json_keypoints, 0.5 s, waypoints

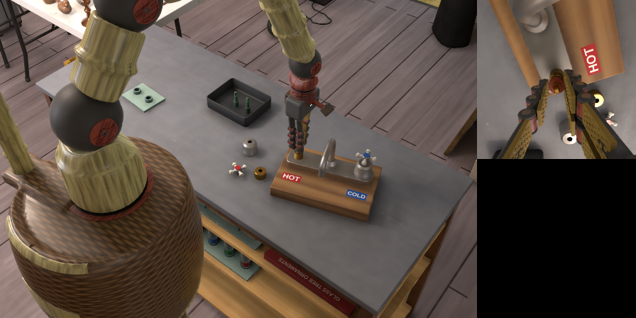R 579 -163 123, 1 0 -100, -99 11 -1, 21. Base. Camera -399 -636 1178, 57 40 -72, 54 -84 -4
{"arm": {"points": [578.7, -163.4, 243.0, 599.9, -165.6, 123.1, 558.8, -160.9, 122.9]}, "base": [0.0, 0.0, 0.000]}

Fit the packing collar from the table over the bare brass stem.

{"arm": {"points": [578.6, -163.6, 228.5, 596.5, -159.2, 108.6, 561.7, -167.5, 108.4]}, "base": [-0.1, 0.0, 0.000]}
